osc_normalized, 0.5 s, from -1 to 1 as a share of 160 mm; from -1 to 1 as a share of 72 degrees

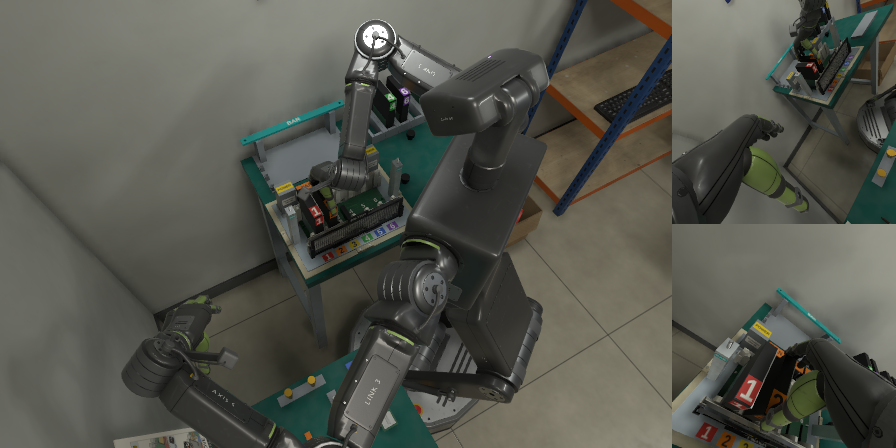R 377 -23 133, 0 1 -100, 84 -54 0, 96, tips 16 -8 124, 21 106 124, 4 105 125, -12 98 122, -28 98 105. L 346 447 270, -1 -1 -100, -49 87 -1, 96, tips 15 12 123, 21 -106 124, 4 -106 125, -13 -107 122, -28 -104 102. Base. Camera -20 566 1136, 28 -45 -85, -87 -49 -2

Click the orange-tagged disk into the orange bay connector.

[-0.004, 0.002, -0.078, 0.000, 0.000, 0.000, -0.74, 0.000, 0.000, 0.000, 0.000, 0.000, 0.000, 0.000, 0.000, 0.000, 0.000, 0.000, 0.000, 0.000, 0.000, 0.000, -0.002, 0.000, 0.001, 0.000, 0.000, 0.000, -1.00, 0.000, 0.000, 0.000, 0.000, 0.000, 0.000, 0.000, 0.000, 0.000, 0.000, 0.000, 0.000, 0.000, 0.000, 0.000, 0.000, 0.000, 0.000]
